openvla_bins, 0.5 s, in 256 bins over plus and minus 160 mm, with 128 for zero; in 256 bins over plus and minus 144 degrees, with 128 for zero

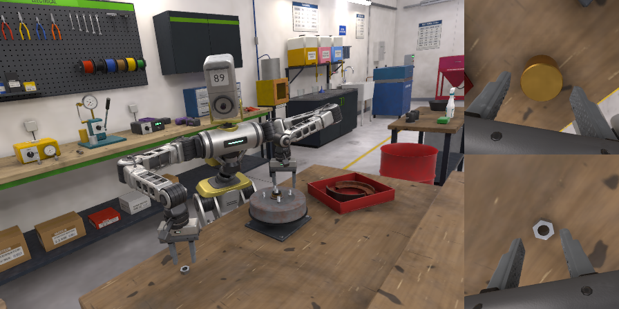R -143 313 839, 10 95 29, -99 10 2, 44. L 233 137 1247, 10 95 28, -96 1 28, 73. Base. Camera 567, -10 -95 -28

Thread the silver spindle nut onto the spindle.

126 134 128 128 128 128 102 128 128 128 128 128 128 169 128 128 128
